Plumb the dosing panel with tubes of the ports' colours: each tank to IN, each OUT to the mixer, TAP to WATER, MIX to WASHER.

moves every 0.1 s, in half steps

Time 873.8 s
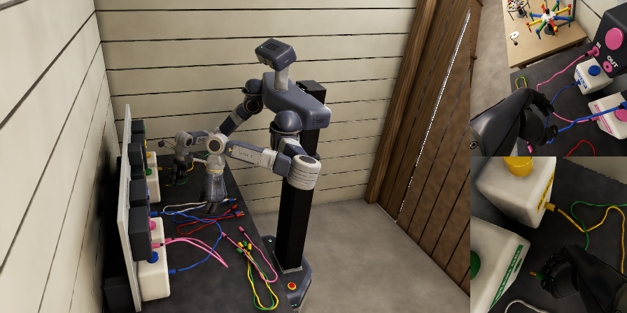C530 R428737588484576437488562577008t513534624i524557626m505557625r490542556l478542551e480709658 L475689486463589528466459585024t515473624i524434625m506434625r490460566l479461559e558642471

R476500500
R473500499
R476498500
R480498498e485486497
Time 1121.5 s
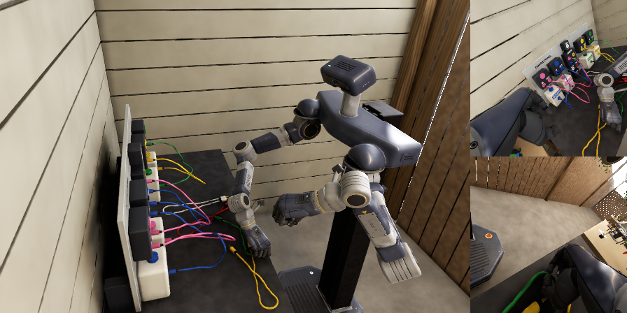C530 R530750485499600500568500427000t518537607i519554608m507545565r490542558l478541552e516686577 L538657429483596522595522480012t515472624i516434625m506456575r490460566l479461559e616675409

R496462511500512500500
R496458517500514500500
R494456521500516500500
R491454523500518500500
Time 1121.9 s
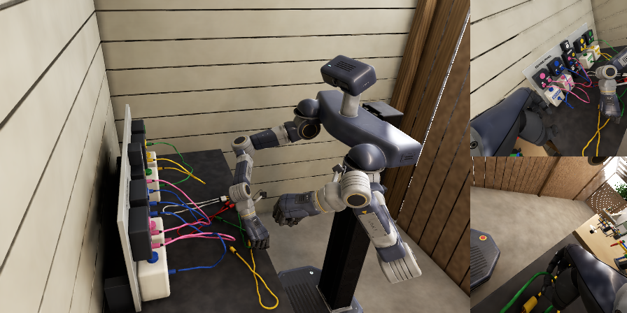C530 R528741488499600500559501420000t518537607i519554608m507545564r490542558l478541552e514683583 L538657429483596522595522480012t515472624i516434625m506456575r490460566l479461559e616675409

R491450526500518500500e490472538
R489448528500520500500e490468538
R491444529500522500500e493468541
R490440532500522500500e495468541
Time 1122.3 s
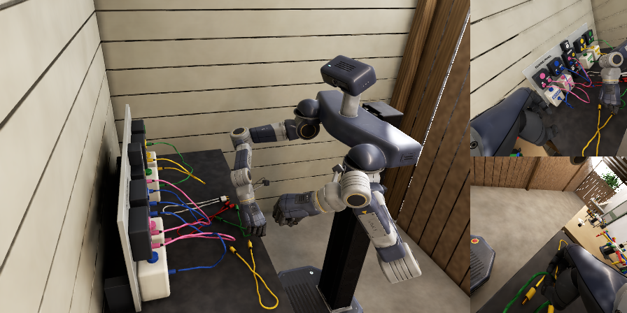C530 R526729494499600500546500411000t518537607i519554608m507545564r490542558l478541552e512676592 L538657429483596522595522480012t515472624i516434625m506456575r490460566l479461559e616676409

R489436536500526500500e498466544
R488434539503528500500e498458544
R488432542506530500500e498450541
R490434543506534500500e501448538
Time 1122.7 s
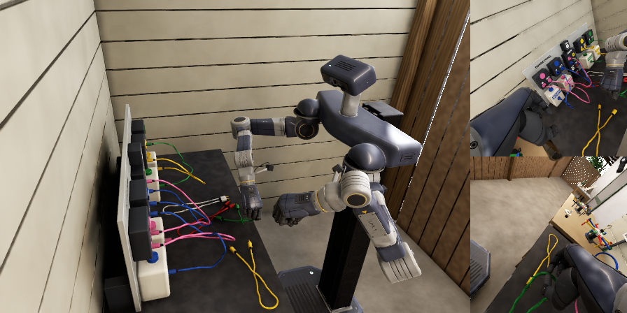C530 R523717501499600502528502404000t518537607i519554608m507545564r490542558l478541552e512667602 L538657429483596522595522480012t515472624i516434625m506456575r490460566l479461559e616676409

R491436545506536500500e505448543
R489436546508534501500e507444542
R489436546508534501500e507442533
R491436545507536499500
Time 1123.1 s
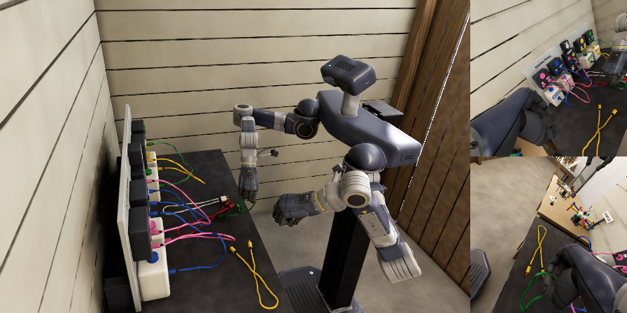C530 R520703511499600507502507400000t518537607i519554608m507545564r490542558l478541552e514654611 L538657429483596522595522480012t515472624i516434625m506456575r490460566l479461559e616676410

R492436546507536499500
R491436548507534499500
R490440550509534498500e520448530
R492442552509534498500e523448530
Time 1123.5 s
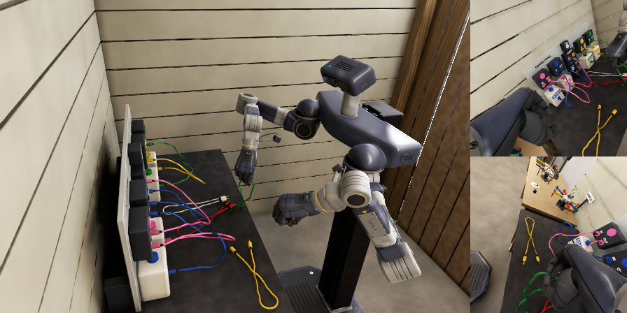C530 R518687523503599513472514405000t518537607i519554608m507545564r490542558l478541552e518643618 L538657429483596522595522480012t515472624i516434625m506456575r490460566l479461559e616676409

R491446557509532498500e522472529
R492450562509532495500e516504528
R492450565509532495500e512514524
R491450566509532495500e514506522
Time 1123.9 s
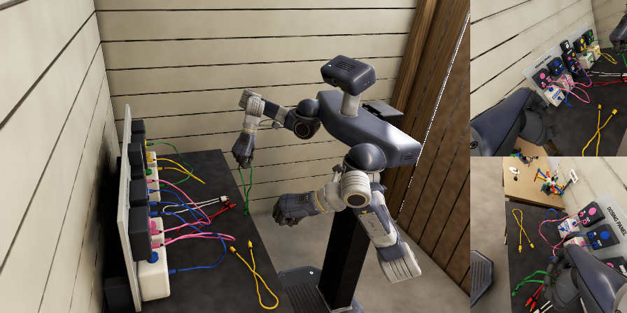C530 R517677535509598517453519414000t518537607i519554608m507545564r490542558l478541552e522641625 L538657429483596522595522480012t515472624i516434625m506456575r490460566l479461559e616676409

R491452566509532495500e511510519
R492452565509532492500e509508513
R492452562509530492500e506508513
R491454560508528493500e509498511
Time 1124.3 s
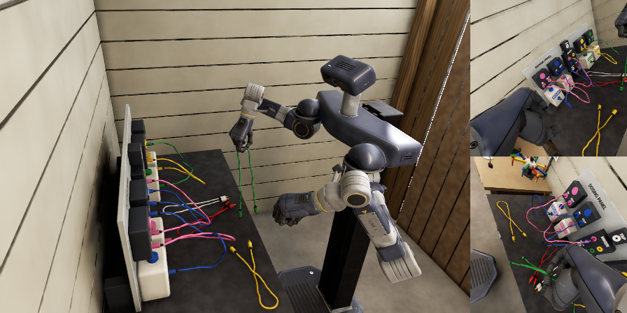C530 R515666550519596520433527431000t518537607i519554608m507545564r490542558l478541552e525643629 L538657429483596522595522480012t515472624i516434625m506456575r490460566l479461559e616675409

R495466546506522495500e505498506
R498478531503514497500e503502503
R499488517502508499500e500502500
Re497502497
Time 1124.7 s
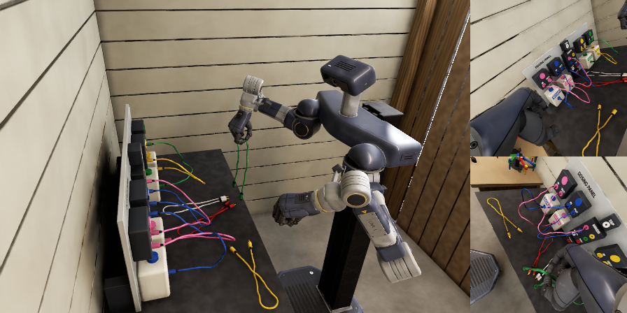C530 R514661556523595519427530439000t518537607i519554608m507545564r490542558l478541552e526643630 L538657429483596522595522480012t515472624i516434625m506456575r490460566l479461559e616676409

hold
hold
hold
hold
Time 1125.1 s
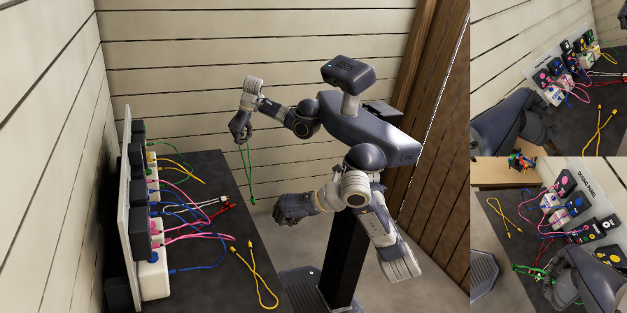C530 R514661556523595520427530439000t518537607i519554608m507545564r490542558l478541552e526643630 L538657429483596522595522480012t515472624i516434625m506456575r490460566l479461559e616676409

hold
hold
hold
hold
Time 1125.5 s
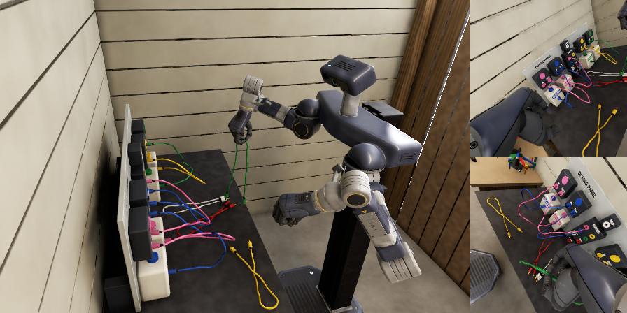C530 R514661556523595520427530439000t518537607i519554608m507545564r490542558l478541552e526643630 L538657429483596522595522480012t515472624i516434625m506456575r490460566l479461559e616676409

hold
Re485522486
Re475538474
Re479532476
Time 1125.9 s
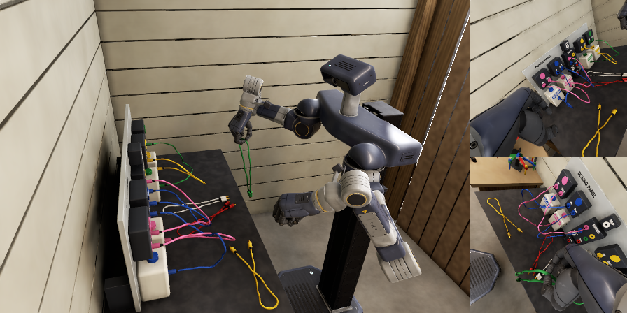C530 R514661556523595519427530439000t518537607i519554608m507545564r490542558l478541552e523647627 L538657429483596522595522480012t515472624i516434625m506456575r490460566l479461559e616675410

hold
hold
hold
hold
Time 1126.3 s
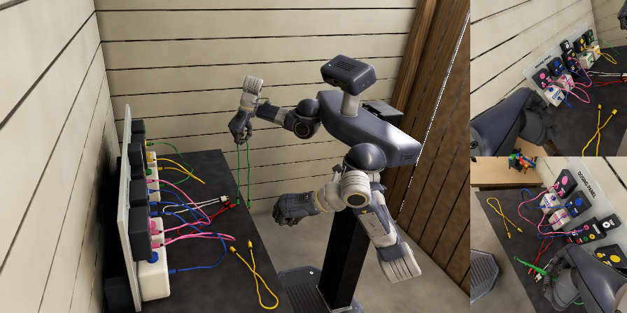C530 R514661556523595520427530439000t518537607i519554608m507545564r490542558l478541552e522649626 L538657429483596522595522480012t515472624i516434625m506456575r490460566l479461559e616676410

hold
B500499500
B501495500
B502486500
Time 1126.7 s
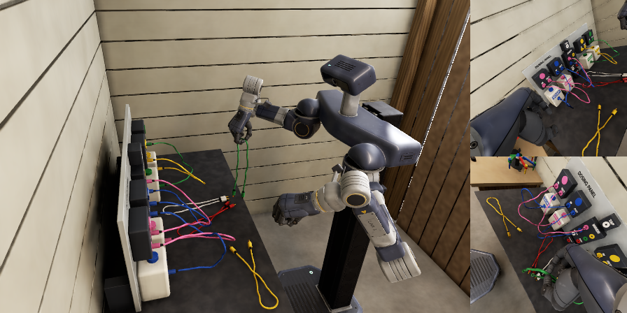C530 R513661556523595520427531439000t518537607i519554608m507545564r490542558l478541552e522649627 L537657430483596522595522480012t515472624i516434625m506456575r490460566l479461559e616675410

B504476500
B506467500
B507459500
B508452500
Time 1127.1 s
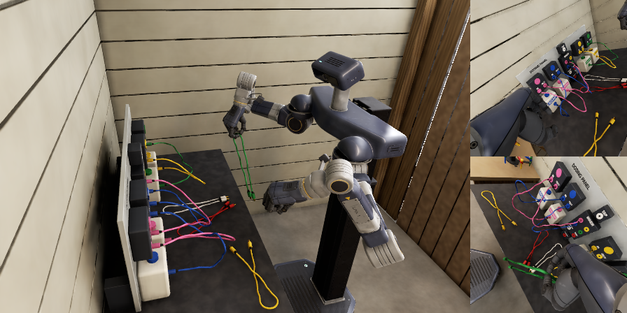C530 R508661569523595520427531439000t518537607i519554608m507545564r490542558l478541552e516649640 L532657443483596522595522480012t515472624i516434625m506456575r490460566l479461559e610675423

B509446500
B510441500
B510437500
B511434500
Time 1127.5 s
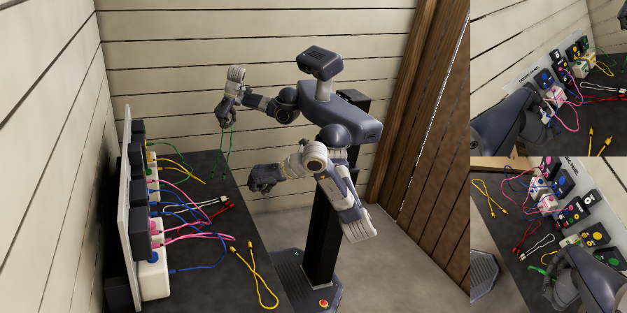C530 R496661596523595520427531439000t518537607i519554608m507545564r490542558l478541552e506649663 L520657470483596522595522480012t515472624i516434625m506456575r490460566l479461559e600675447

B511433500
B511434500
B511435500
B510438500
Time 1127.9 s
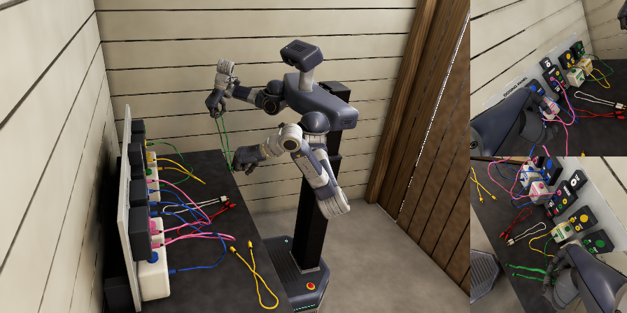C530 R484661624523595520427530439000t518537607i519554608m507545564r490542558l478541552e494649691 L508657497483596522595522480012t515472624i516434625m506456575r490460566l479461559e588676474

B509442500
B509448500
B508454500
B506461500
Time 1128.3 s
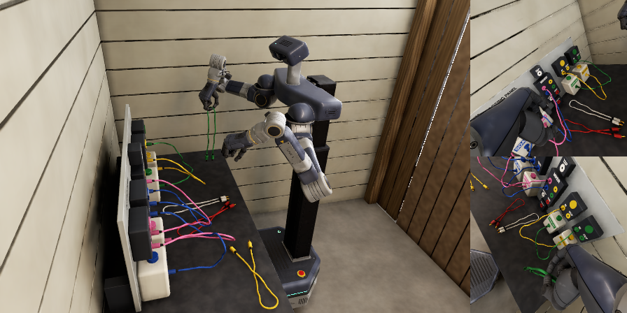C530 R475662645523595519427530439000t518537607i519554608m507545564r490542558l478541552e485649712 L499657519483596521595522480012t515472624i516434625m506456575r490460566l479461559e579676496

B505470500
B504479500
B502488500
hold
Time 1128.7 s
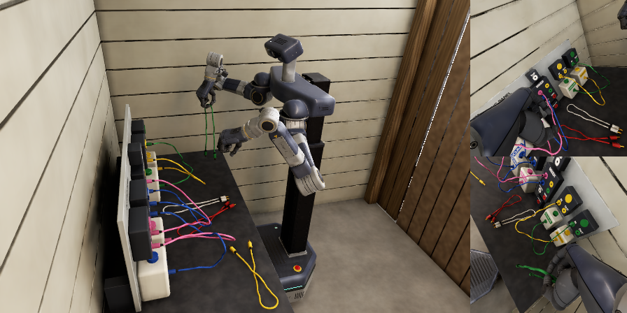C530 R472662653523595519427530439000t518537607i519554608m507545564r490542558l478541552e480649722 L496657526483596521596522480012t515472624i516434625m506456575r490460566l479461559e575676505

hold
hold
hold
R500500506500500500500
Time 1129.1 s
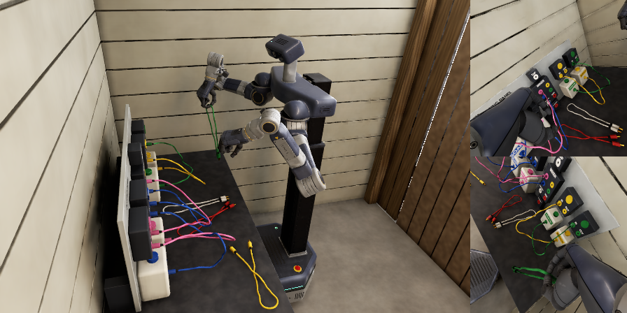C530 R472661651523595520427530439000t518537607i519554608m507545564r490542558l478541552e481649722 L496657525483596522595522480012t515472624i516434625m506456575r490460566l479461559e575676505

R500500506
hold
hold
hold
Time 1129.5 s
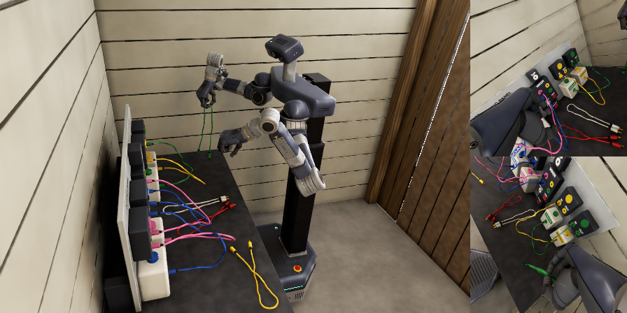C530 R472661652523595520427531439000t518537607i519554608m507545564r490542558l478541552e480649722 L496657525483596522595522480012t515472624i516434625m506456575r490460566l479461559e574675505

hold
hold
hold
hold
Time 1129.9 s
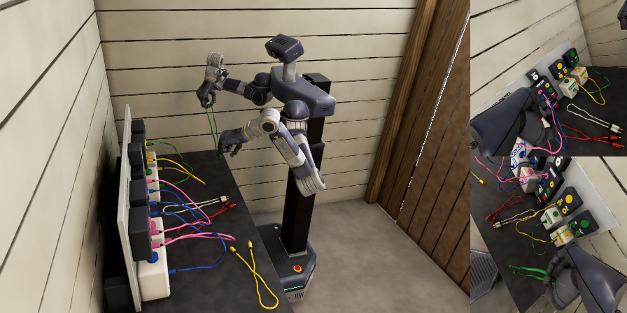C530 R472661652523595520427531439000t518537607i519554608m507545564r490542558l478541552e480649722 L496657525483596522595522480012t515472624i516434625m506456575r490460566l479461559e575675505

hold
hold
hold
hold
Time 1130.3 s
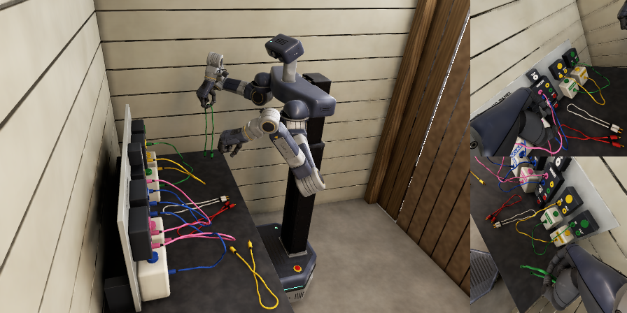C530 R472661652523595520427531439000t518537607i519554608m507545564r490542558l478541552e480649722 L496657525483596522595522480012t515472624i516434625m506456575r490460566l479461559e575676505

hold
hold
hold
hold
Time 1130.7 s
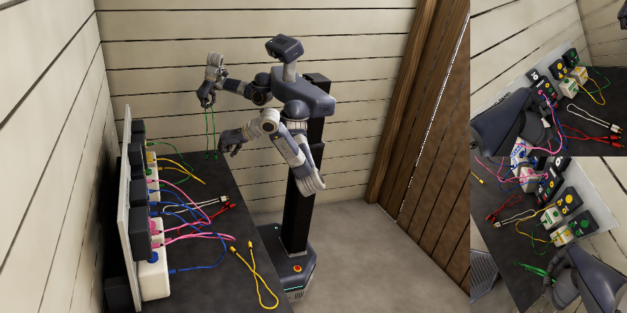C530 R472661652523595520427531439000t518537607i519554608m507545564r490542558l478541552e480649722 L496657525483596522595522480012t515472624i516434625m506456575r490460566l479461559e575676505

hold
hold
hold
R509502492500502500500e504484505
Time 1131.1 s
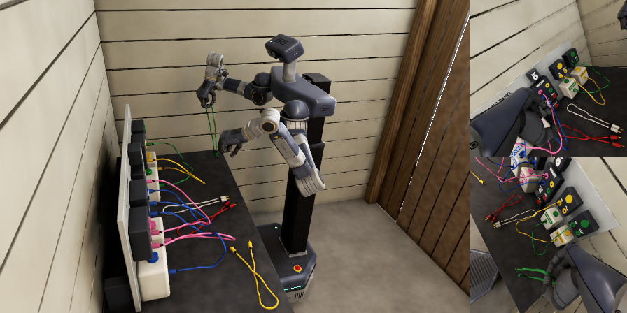C530 R472661652523595520427531439000t518537607i519554608m507545564r490542558l478541552e480649722 L496657525483596522595522480012t515472624i516434625m506456575r490460566l479461559e575676505

R517508480e508466506
R530514464500506500500e502462496
R541522452500508500500e489468475
R544528444500510500500
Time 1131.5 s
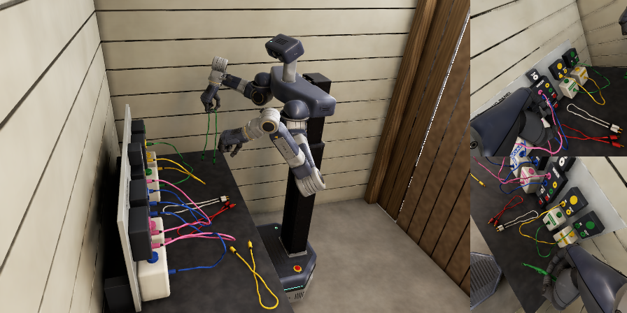C530 R479666643524595519424531443000t518537607i519554608m507545564r490542558l478541552e480641720 L496657525483596522595522480012t515472624i516434625m506456575r490460566l479461559e575676505

R541534444499514498500
R531540453497518500500
R512542468497524503500e495480478
R485536497498528504500e508484509
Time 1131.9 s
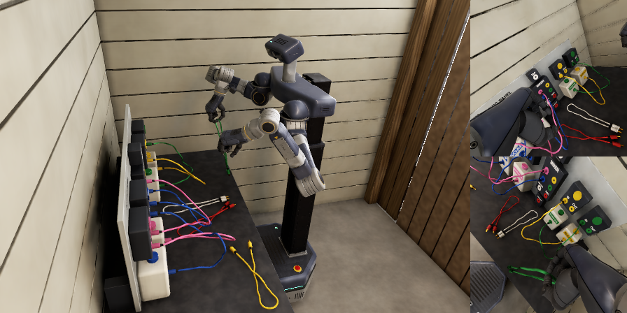C530 R484673633526595515417530453000t518537607i519554608m507545564r490542558l478541552e476638712 L496657525483596522595522480012t515472624i516434625m506456575r490460566l479461559e575676505

R460526524497530505500
R446524541495534507500
R438524548497534508500
R437530546498534510500
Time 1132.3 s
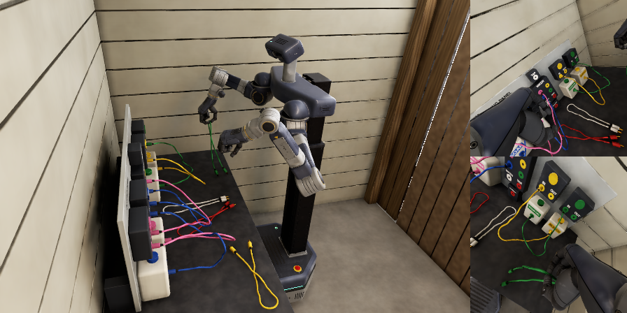C530 R473679640525597507407526474000t518537607i519554608m507545564r490542558l478541552e481640720 L496657525483596522595522480012t515472624i516434625m506456575r490460566l479461559e575675505

R438536545499534511500
R443540544499534511500e520514530
R444542542499534511500e518510524
R446546541499532511500
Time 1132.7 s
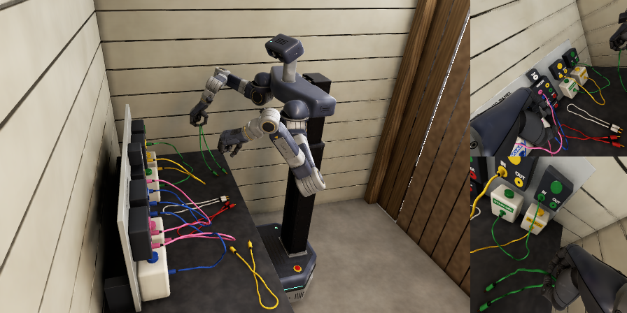C530 R457690650517598500402517502000t518537607i519554608m507545564r490542558l478541552e485644727 L496657525483596522595522480012t515472624i516434625m506456575r490460566l479461559e575675505

R449550539500530513500
R452554536501528510500
R453556535502528509500
R455560533502526509500
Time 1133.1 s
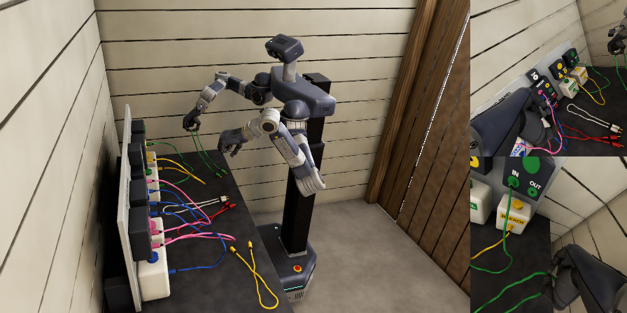C530 R446702658510599498403510523000t518537607i519554608m507545564r490542558l478541552e486650729 L496657525483596522595522480012t515472624i516434625m506456575r490460566l479461559e575676505

R456562532502524509500
R458562531502524509500
R461564528502522509500
R465568527504520507500
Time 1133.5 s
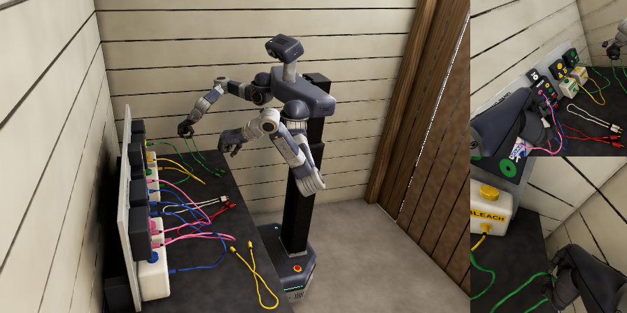C530 R436717664504600498408505540000t518537607i519554608m507545564r490542558l478541552e486658729 L496657525483596522595522480012t515472624i516434625m506456575r490460566l479461559e575675505

R468572524502518506500
R470572523502516506500
R471572522502516506500e494536484
R474572519501514504500e494532484
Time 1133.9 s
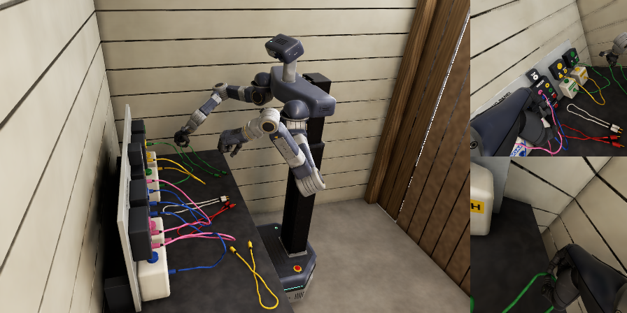C530 R429733669501600500414501551000t518536607i519554608m507545564r490542558l478541552e485667726 L496657525483596522595522480012t515472624i516434625m506456575r490460566l479461559e575676505

R480570517501510502500e497534484
R485564513501506502500e498532486
R489558509500504500500e500528487
R494548508t500503498i500498498m500500502r500499502l501500501e501522492
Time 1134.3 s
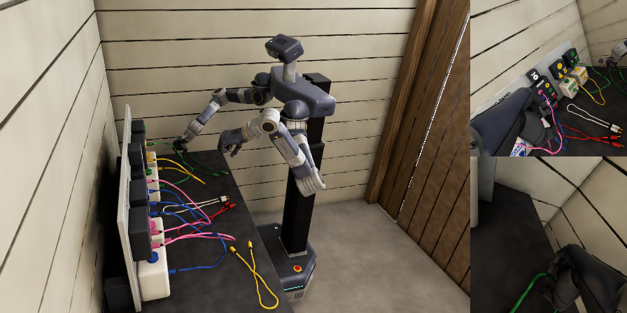C530 R426747671501600500416501555000t518536607i519554608m507545564r490542558l478541552e485674723 L496657525483596522595522480012t515472624i516434625m506456575r490460566l479461559e575675505

R495538507498502501500t500500499i500502499m500501504r500498503l500499502
R495526504500502503500t499490500i498513500m500499505r500498507l501498505
R498516504t499493501i499506500r500499506l500499503
Rt499491500i498512500m500500503
